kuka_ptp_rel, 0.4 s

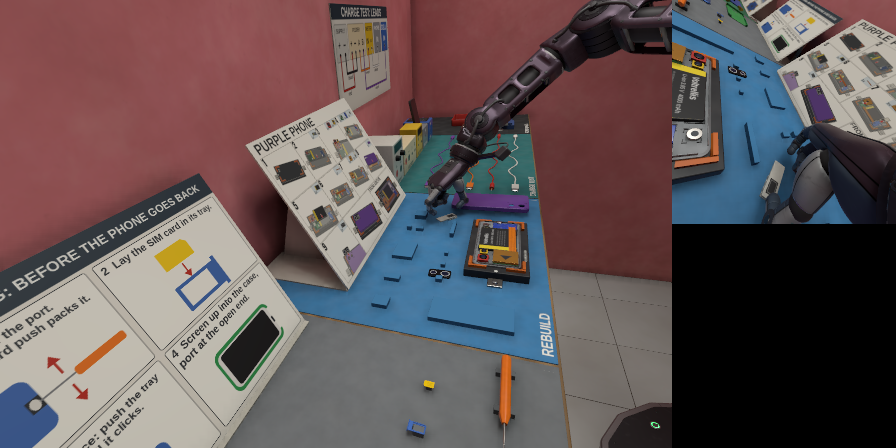R joints 74 114 -117 85 -34 19 125, 211 -609 823, 2 4 -100, 95 -30 1, 34, tips 13 7 92, 13 72 94, 5 36 62, -8 34 56, -18 33 50. Torso joints 637. Base. Camera 828 -134 1201, -49 -75 -45, -79 60 -12

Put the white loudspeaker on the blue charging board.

PTP_REL {A1 0.36, A2 0.23, A3 -0.44, A4 0.60, A5 -0.70, A6 -0.70, A7 -1.93}
